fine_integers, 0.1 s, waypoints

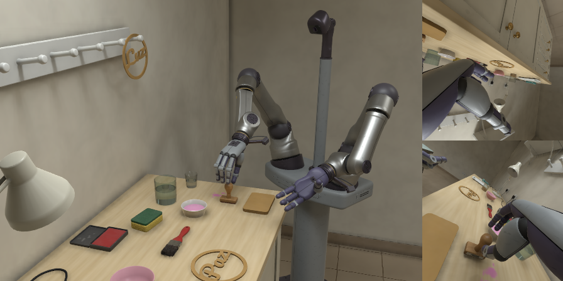R 612 113 86, 34 14 -93, 86 36 37, 46, tips 17 21 137, 25 83 138, 5 84 138, -15 84 134. L 605 440 148, 85 43 30, -51 55 66, 106, tips 17 13 136, 28 -115 137, 5 -116 138, -18 -116 134. Camera 1548 1228 732, -57 -75 -32, -79 61 -1
61176,11281,8572,16048,24086,4669,4624,1681,2113,13667,2539,8346,13824,550,8429,13763,-1478,8442,13406,60459,43954,14844,1925,13266,10558,10560,1677,1256,13557,2842,-11508,13720,550,-11569,13772,-1764,-11601,13393

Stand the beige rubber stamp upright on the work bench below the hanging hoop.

61945,11487,6619,16034,24086,4685,4316,1660,2180,13665,2542,8178,13824,550,8229,13763,-1477,8040,13406,60457,43949,14848,1924,13263,10558,10560,1707,1273,13564,2804,-11540,13727,550,-11593,13769,-1730,-11622,13388
